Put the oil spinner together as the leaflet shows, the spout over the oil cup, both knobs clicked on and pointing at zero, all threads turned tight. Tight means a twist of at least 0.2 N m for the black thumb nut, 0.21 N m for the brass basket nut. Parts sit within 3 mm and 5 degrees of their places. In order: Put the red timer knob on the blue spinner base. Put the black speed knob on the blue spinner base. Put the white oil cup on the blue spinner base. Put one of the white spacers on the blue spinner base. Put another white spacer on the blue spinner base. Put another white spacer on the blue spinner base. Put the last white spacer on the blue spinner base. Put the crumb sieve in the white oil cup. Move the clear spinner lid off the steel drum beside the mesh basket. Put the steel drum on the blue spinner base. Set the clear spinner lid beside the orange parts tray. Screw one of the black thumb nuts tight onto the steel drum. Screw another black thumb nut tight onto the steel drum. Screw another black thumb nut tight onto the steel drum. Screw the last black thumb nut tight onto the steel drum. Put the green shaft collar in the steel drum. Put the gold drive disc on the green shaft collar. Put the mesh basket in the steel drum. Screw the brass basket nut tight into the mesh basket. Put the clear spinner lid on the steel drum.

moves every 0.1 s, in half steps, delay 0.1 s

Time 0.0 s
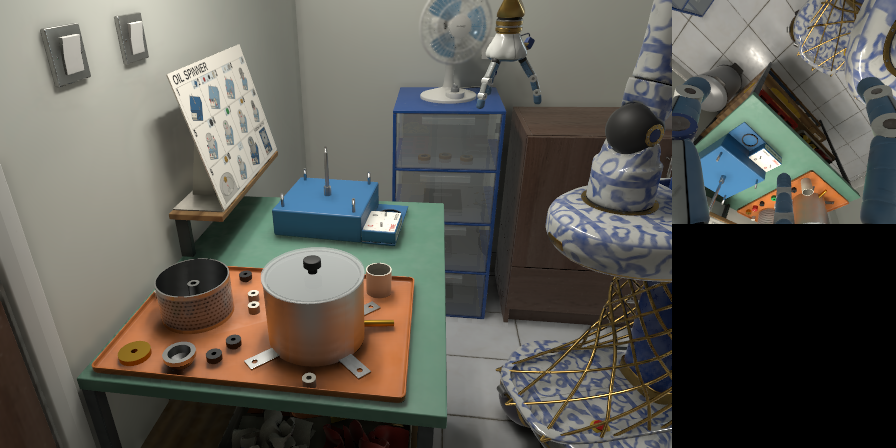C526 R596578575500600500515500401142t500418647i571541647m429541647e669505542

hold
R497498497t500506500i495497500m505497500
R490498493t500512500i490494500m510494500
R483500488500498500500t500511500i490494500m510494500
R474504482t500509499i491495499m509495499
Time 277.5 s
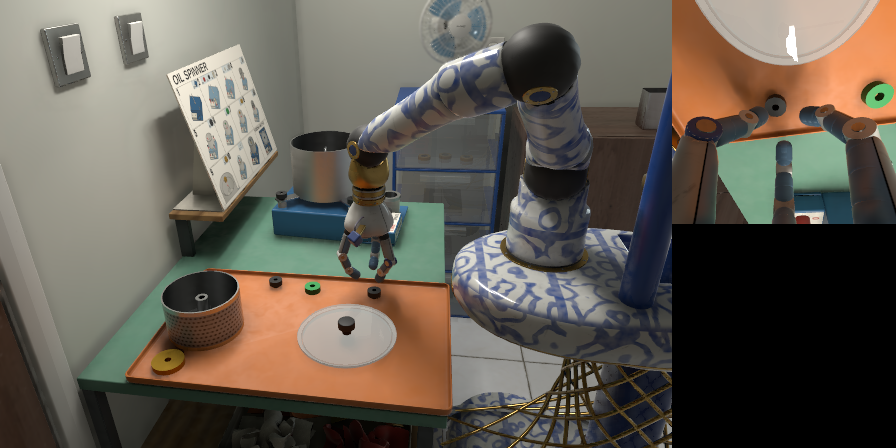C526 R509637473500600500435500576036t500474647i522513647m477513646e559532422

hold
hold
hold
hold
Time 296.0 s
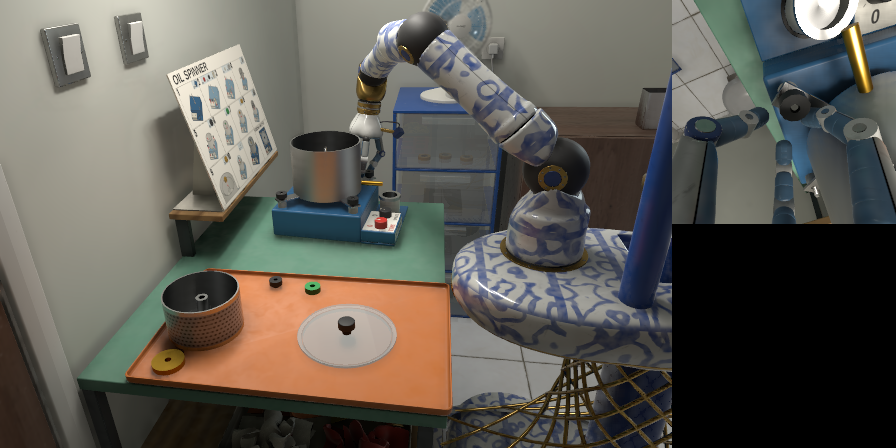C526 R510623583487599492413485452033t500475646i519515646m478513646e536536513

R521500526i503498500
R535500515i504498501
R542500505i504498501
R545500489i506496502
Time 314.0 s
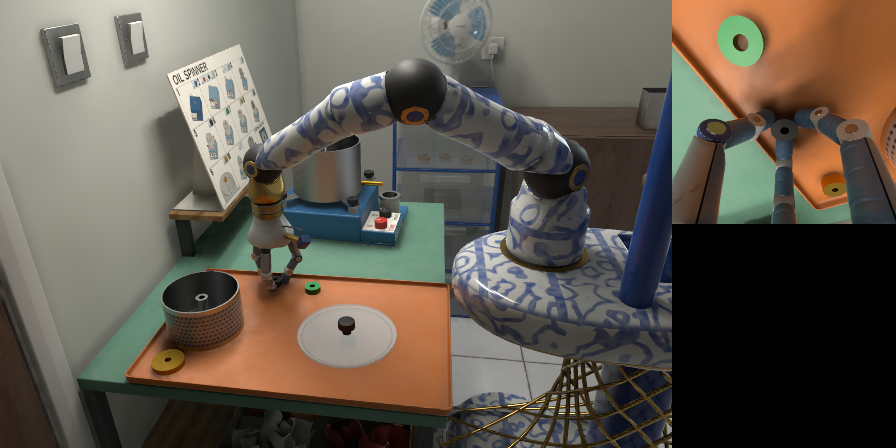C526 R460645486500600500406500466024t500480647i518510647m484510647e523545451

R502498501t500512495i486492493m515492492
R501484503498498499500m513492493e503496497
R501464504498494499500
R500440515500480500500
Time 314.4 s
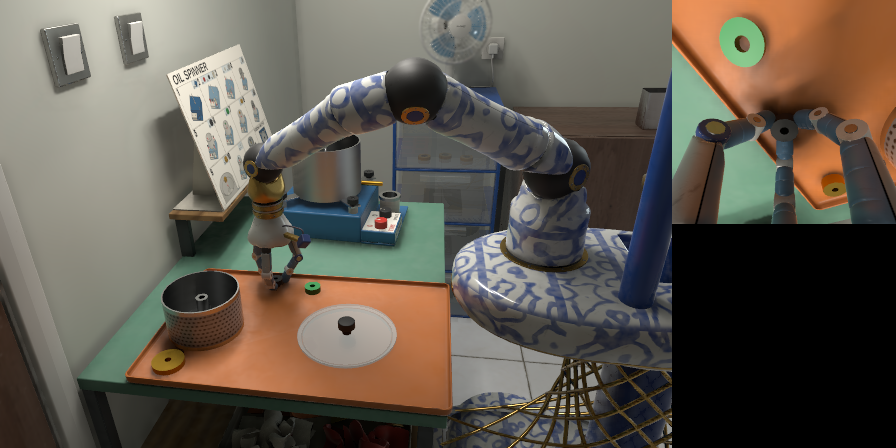C526 R460643486500600500406500465020t500482646i517510646m486509646e524544451

R499420529500466500500
R500408546498448499500
R499406558498432499500
R500406567498424499500e511468558
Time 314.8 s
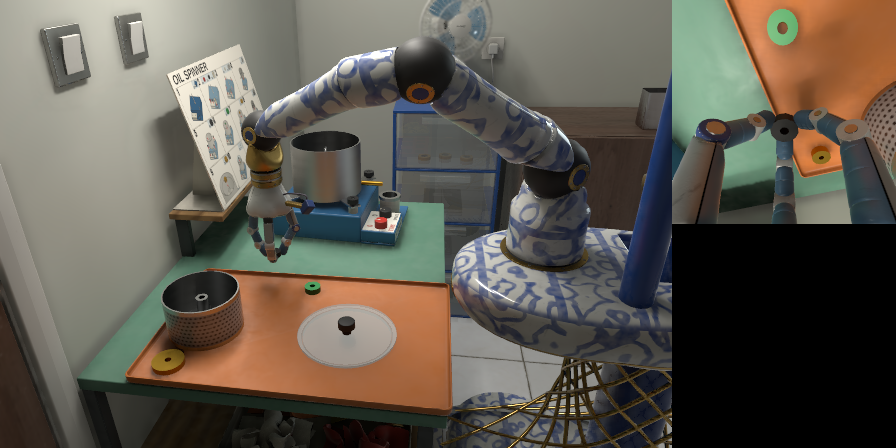C526 R460626493500600499421499439020t500482646i517510646m486509646e528535459

R499408569496420499500e507478559
R499412569496418499500
R499412569497418501500
R501412570497418501500
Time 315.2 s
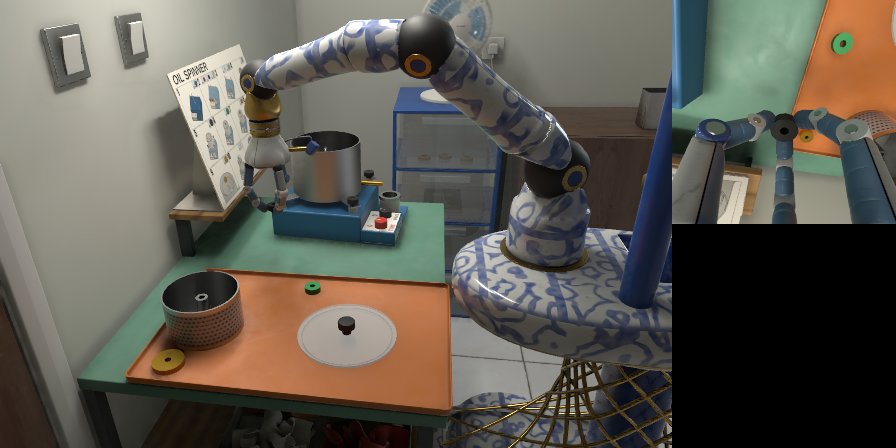C526 R460607507501600497468498405020t500482646i517510646m485509646e530530472

R501414570496420501500
R500422567496424501500i488491493
R500432561496428501500
R500452546497444501500
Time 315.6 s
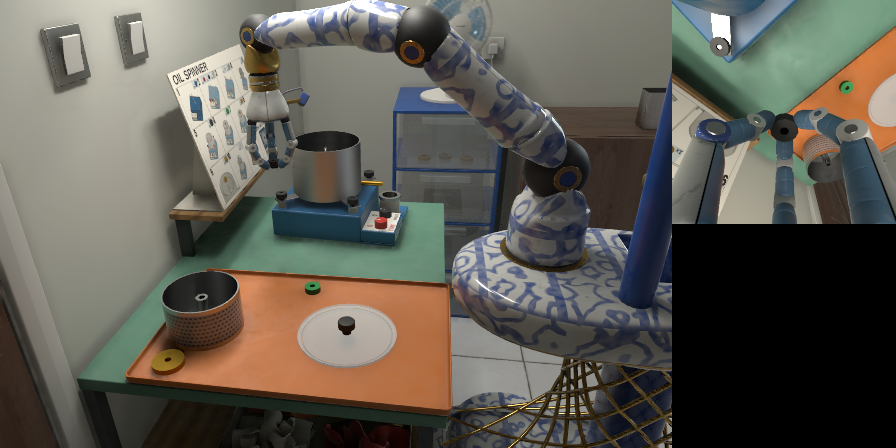C526 R461589522503600495525495403020t500482646i517509646m485509646e530531486

R500472534497460501500
R500486515497478501500
hold
hold
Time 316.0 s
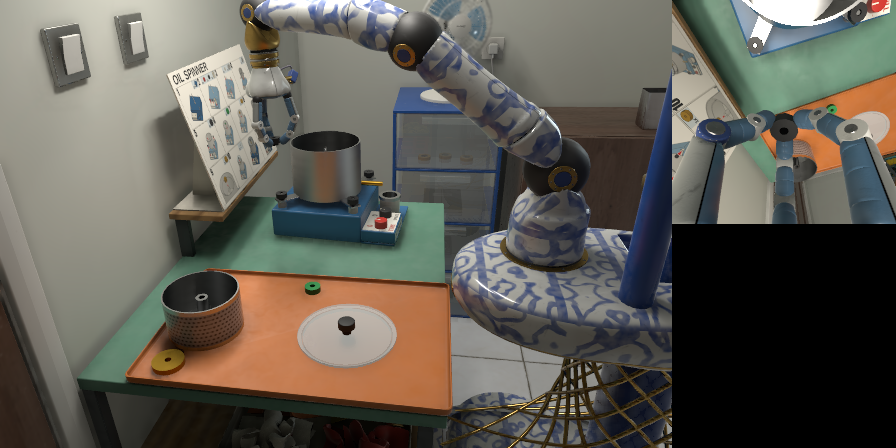C526 R461583528503600495549494413020t500482646i517509646m486509646e529533491

hold
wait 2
R498502499
hold
hold
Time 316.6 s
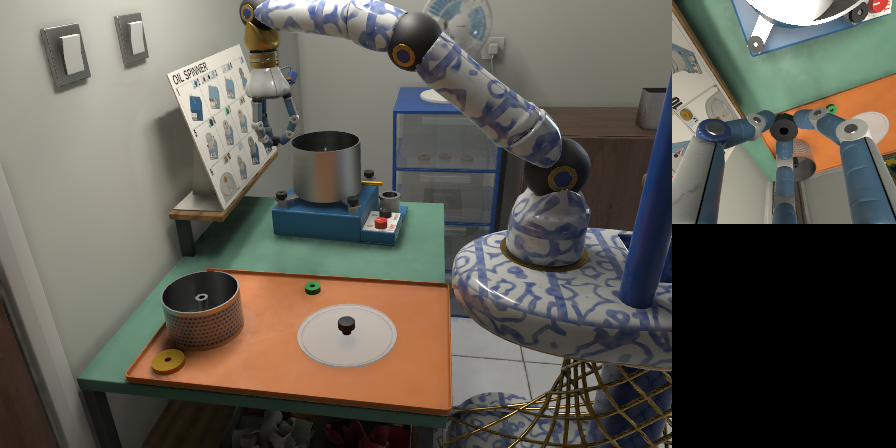C526 R461584527503600495548494413020t500482646i517509646m486509646e529533491

hold
Rt500511495i489492494m511491494 B500499500
B500494500
B500485500
B500474500
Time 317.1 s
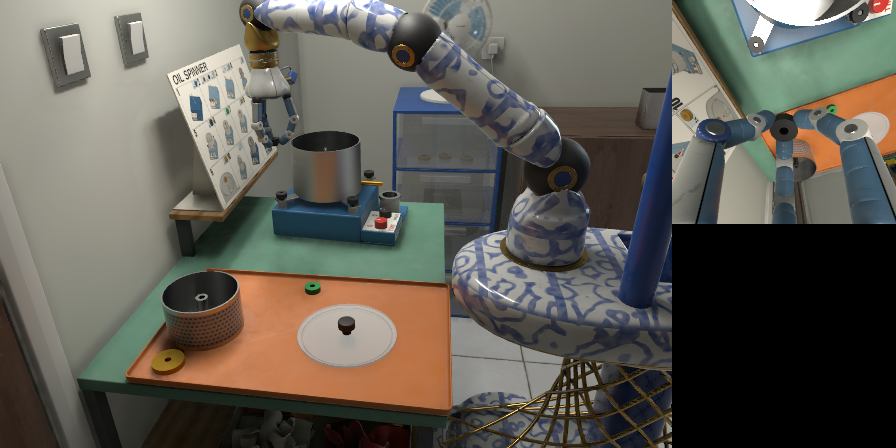C526 R461584529503600495548494413020t500482646i517509646m485509646e529533494

B500464500
B500455500
B500448500
B500444500
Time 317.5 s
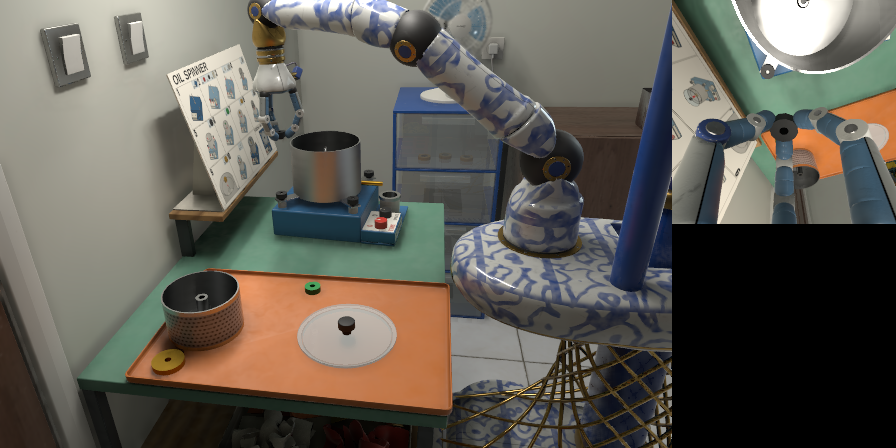C526 R464584545503600495548494413020t500482646i517509646m485509646e532533512

B500442500
B500441500
B500443500
B500447500
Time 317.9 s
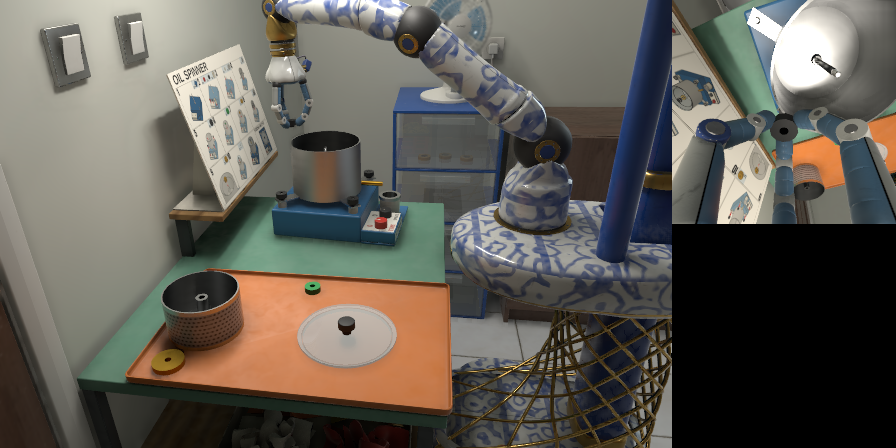C526 R468584569503600495548494413020t500482646i517509646m485509646e537533536

B500454500
B500462500
B500472500
B500483500
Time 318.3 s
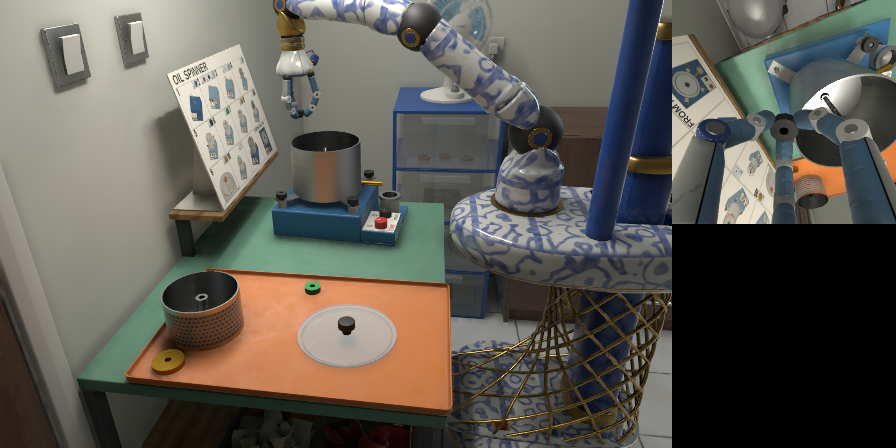C526 R472584587503600494548494413020t500482646i517509646m485509646e540533552

hold
hold
hold
hold
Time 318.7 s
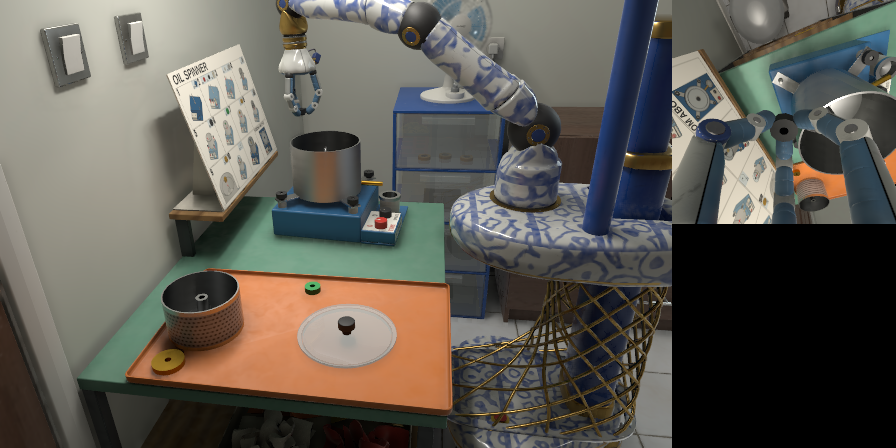C526 R472584590503600495548494413020t500482646i517509646m485509646e540533554

hold
hold
R500516500
R500536500
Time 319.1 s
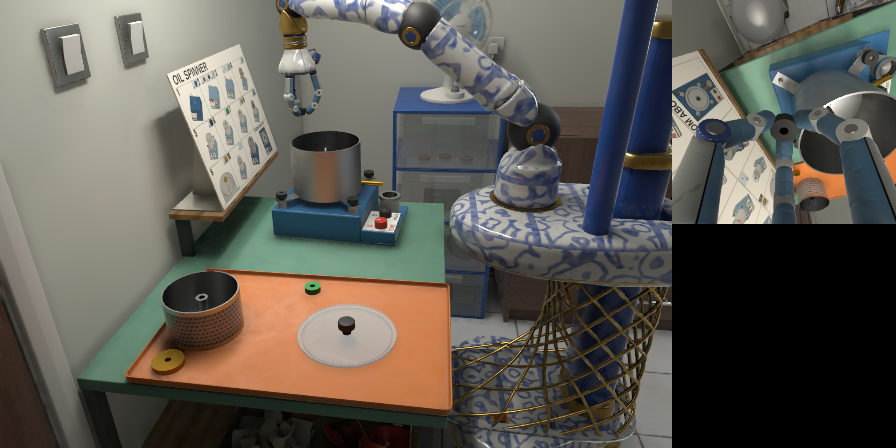C526 R472584590503600495548494413020t500482646i517509646m485509646e540533553

R500558500
R502574501i490491494
R502582501
R503582499
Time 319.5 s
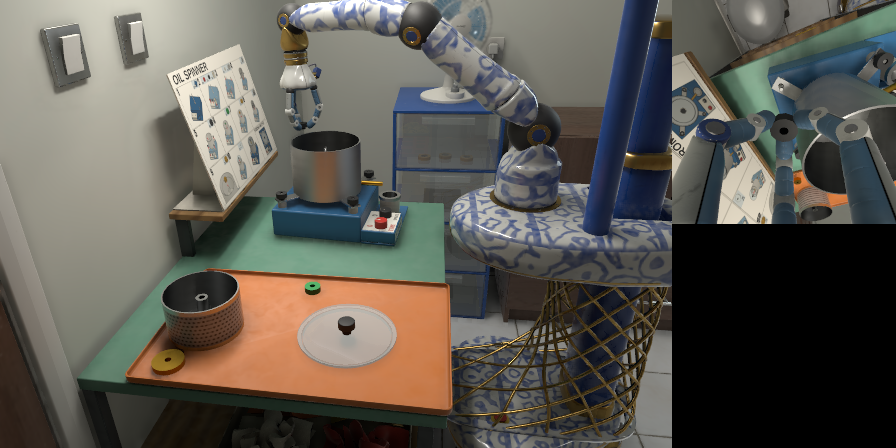C526 R472598590503600494548493413020t500482646i517509646m485509646e540533552

R500568500
R500550500502502501500
R500526500
R500508500
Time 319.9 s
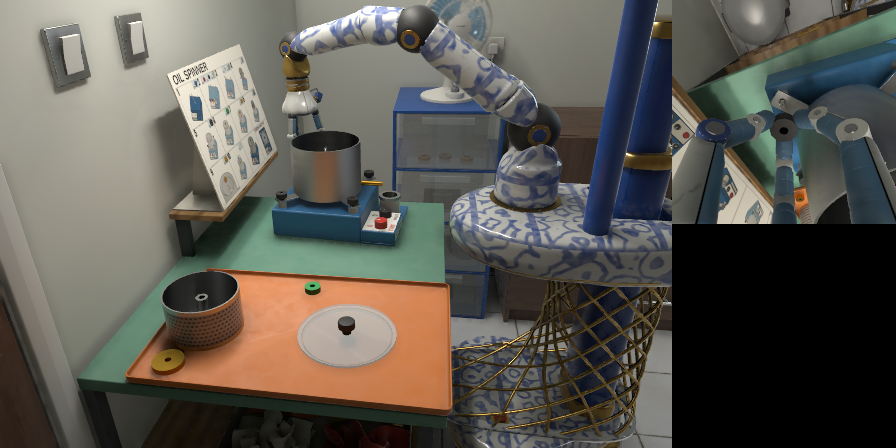C526 R472611590503600495548494412020t500482646i517509646m485509646e538535551

hold
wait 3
R502498501
hold
hold
